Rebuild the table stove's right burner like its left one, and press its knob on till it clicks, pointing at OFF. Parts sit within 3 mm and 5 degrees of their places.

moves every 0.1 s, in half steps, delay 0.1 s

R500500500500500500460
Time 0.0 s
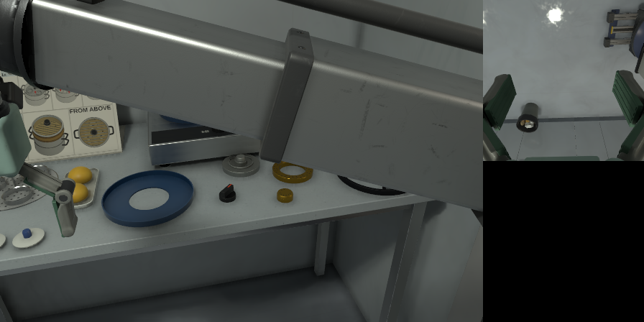C530 R439566325500600500598500520096e463515322

R497506510500498500460
R494516529500496500460
R489534555500494500500
R483550584500490500460
R479562604500488500469
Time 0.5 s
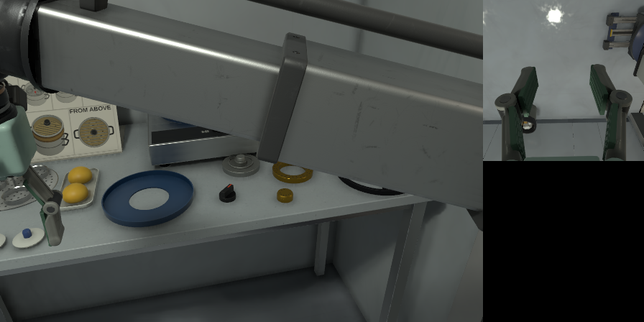C530 R439568328500600500598500522056e463517325

R477568617500484500500
R476572623500482500500
R477572626500480500500
R477572626500478500500
R477572626502478501500
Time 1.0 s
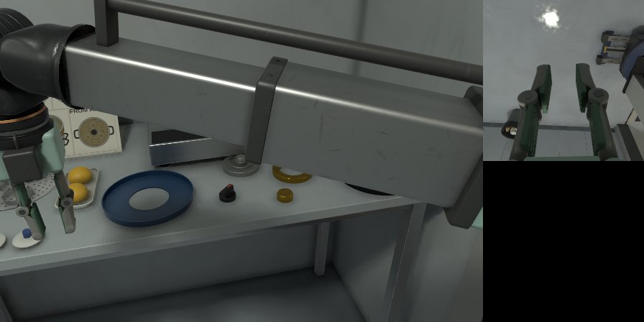C530 R434582352500600500594500533026e458528344

R476572625502478501500
R476572625502476501500
R476574625500476500500
R476574628500476500500
R476574628500478500500
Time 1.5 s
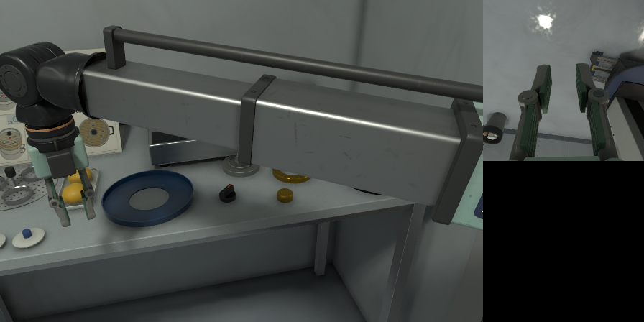C530 R430595374500600500589500546026e453540366

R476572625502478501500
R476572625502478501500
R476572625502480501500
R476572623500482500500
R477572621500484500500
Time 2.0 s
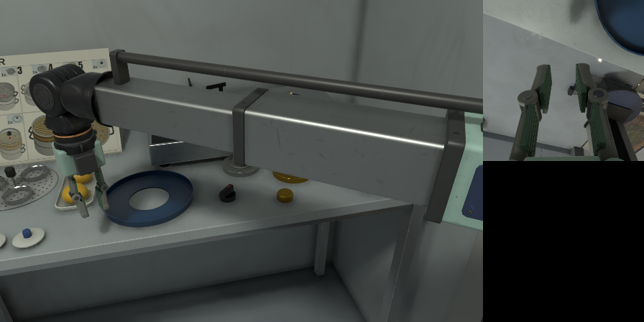C530 R425610401500600500580500560026e448553388

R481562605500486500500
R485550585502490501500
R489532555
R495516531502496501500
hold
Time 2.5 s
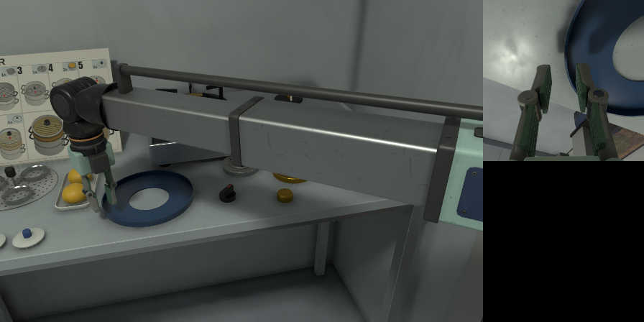C530 R422620418500600500575500566026e444563406

hold
hold
R503500499
R515494501
R530490502
R541494503
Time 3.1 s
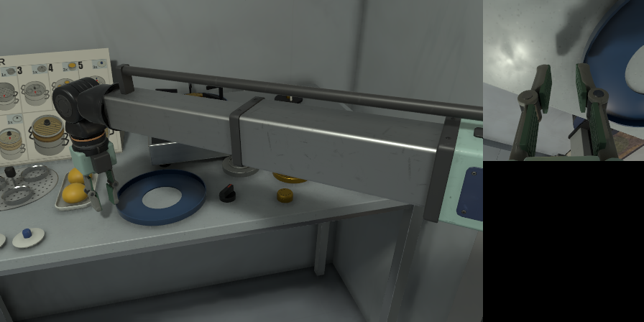C530 R422621420500600500575500567026e444563407

R541504503
R530508502
hold
hold
R502500501501500498500
